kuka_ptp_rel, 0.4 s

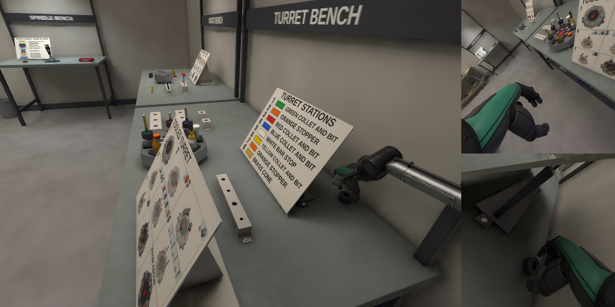R joints 70 58 -66 69 53 -49 8, 650 -469 34, 4 -32 -95, 100 9 1, 35, tips 15 12 125, 15 81 125, 6 44 75, -10 40 66, -22 39 59. L joints 57 96 -31 116 87 -73 24, 455 406 258, -2 2 -100, -100 -1 2, 43, tips 15 -17 125, 24 -76 125, 6 -76 125, -10 -41 66, -22 -39 59. Torso joints 233. Base. Head -8 22. Camera 155 -14 490, 86 -14 -50, -15 -99 2

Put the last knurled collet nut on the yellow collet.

R: PTP_REL {A1 -0.50, A2 -0.79, A3 -0.03, A4 -1.63, A5 0.42, A6 1.14, A7 -1.11}
R: GRIP(35.7)
L: PTP_REL {A1 -0.02, A2 -0.12, A3 0.03, A4 -0.07, A5 -0.08, A6 -0.07, A7 -0.01}
